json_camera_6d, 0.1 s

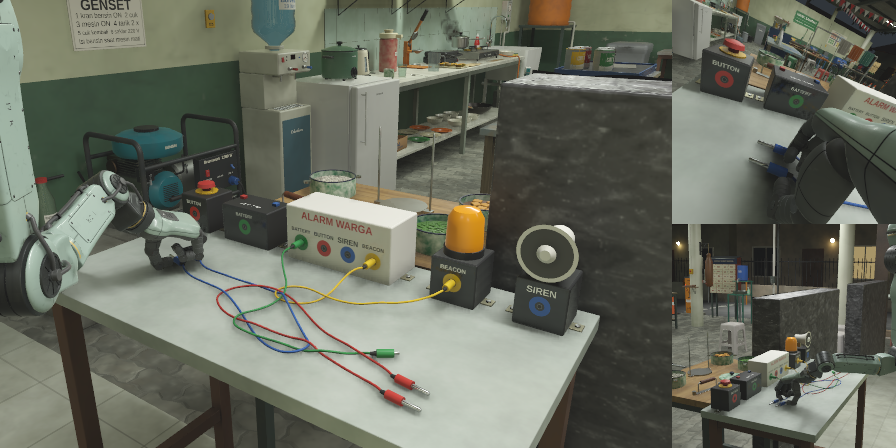R -335 83 1259, -3 80 59, 82 -32 48, 11, tips 22 35 129, 23 78 130, 8 52 89, -13 48 80. Base. Camera 524, 0 -94 -35
{"arm": {"position": [-0.335, 0.083, 1.259], "rotation": [-0.575, -0.501, 0.646, 0.817, -0.321, 0.479], "gripper": 0.011, "thumb": [0.022, 0.035, 0.129], "index": [0.023, 0.078, 0.130], "middle": [0.008, 0.052, 0.089], "ring": [-0.013, 0.048, 0.080]}, "base": [0.000, 0.000, 0.000]}

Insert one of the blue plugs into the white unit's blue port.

{"arm": {"position": [-0.343, 0.090, 1.256], "rotation": [-0.566, -0.509, 0.648, 0.821, -0.285, 0.494], "gripper": 0.012, "thumb": [0.022, 0.035, 0.129], "index": [0.023, 0.078, 0.130], "middle": [0.008, 0.052, 0.090], "ring": [-0.013, 0.048, 0.080]}, "base": [0.000, 0.000, 0.000]}
